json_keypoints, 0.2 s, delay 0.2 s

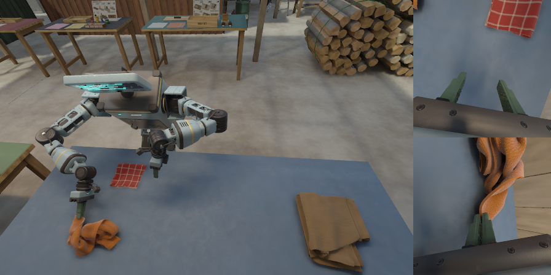R 695 -146 828, 82 1 -58, 58 0 82, 3. L 488 221 953, 9 -21 -97, -100 1 -10, 61. Base. Camera 998 541 1736, -69 -9 -72, -9 100 -4
{"right": {"points": [596.8, -146.5, 897.1, 688.2, -145.7, 818.5, 701.6, -145.7, 837.6]}, "left": {"points": [476.6, 245.9, 1069.3, 447.7, 221.0, 948.5, 528.3, 220.3, 956.5]}, "base": [0.0, 0.0, 0.000]}

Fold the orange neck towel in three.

{"right": {"points": [597.7, -145.0, 906.1, 688.4, -144.1, 826.5, 703.2, -144.0, 847.5]}, "left": {"points": [476.6, 245.7, 1069.6, 447.6, 220.9, 948.8, 528.3, 220.1, 956.8]}}
